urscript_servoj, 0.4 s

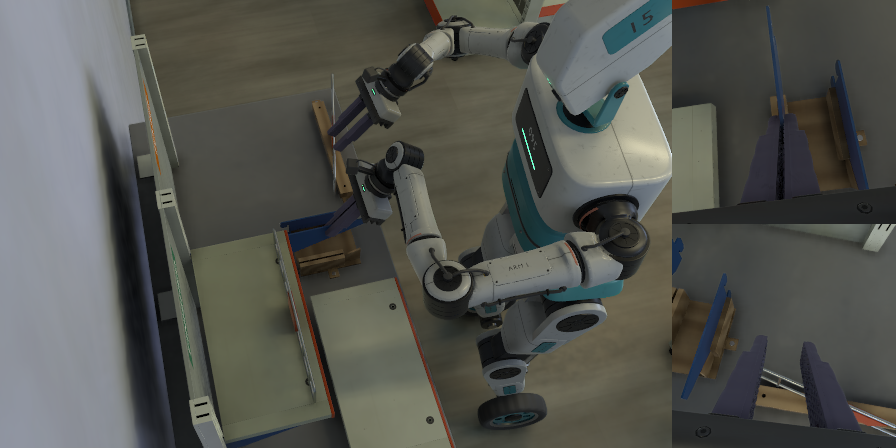R joints 33 47 -28 132 -138 91 40, 496 -213 997, 64 14 -76, 20 -98 -1, 34. L joints 83 10 -92 98 -132 92 97, 529 -3 947, 56 8 -83, 15 -99 0, 2. Torso joints 391. Base. Camera 637 831 2341, -7 -52 -85, -99 10 2
servoj([0.5724, 0.8257, -0.4902, 2.3120, -2.4161, 1.5870, 0.6910]) # right
rq_move(187) # right
servoj([1.4451, 0.1752, -1.6076, 1.7112, -2.2958, 1.5995, 1.6935]) # left
rq_move(250) # left
set_torso([0.391])
set_base([0.000, 0.000, 0.0000])

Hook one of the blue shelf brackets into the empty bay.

servoj([0.5626, 0.6621, -0.6951, 2.3298, -2.6899, 1.6614, 0.8182]) # right
servoj([1.5408, 0.1268, -1.5464, 1.4074, -2.2108, 1.5119, 1.4637]) # left
rq_move(255) # left
set_base([0.000, 0.000, -0.0002])
